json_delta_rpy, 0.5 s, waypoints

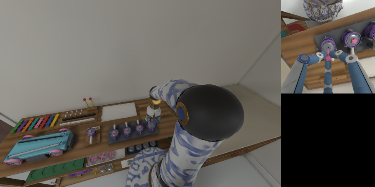R 363 -28 911, -1 1 -100, 73 69 0, 12, tips 0 -12 146, 11 7 146, -14 8 146. Base. Camera 22 132 1486, 73 -17 -66, -22 -98 0

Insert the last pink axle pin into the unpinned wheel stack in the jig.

{"arm": {"position": {"x": 0.8, "y": 0.0, "z": -12.8}, "grip": 0.00, "thumb": {"thumb_x": 0.0, "thumb_y": 6.3, "thumb_z": -3.1}, "index": {"index_x": -11.3, "index_y": -5.2, "index_z": -5.5}, "middle": {"middle_x": 10.1, "middle_y": -5.2, "middle_z": -5.1}}, "base": {"forward": 0.1, "left": 0.1, "turn_left": 0.0}}
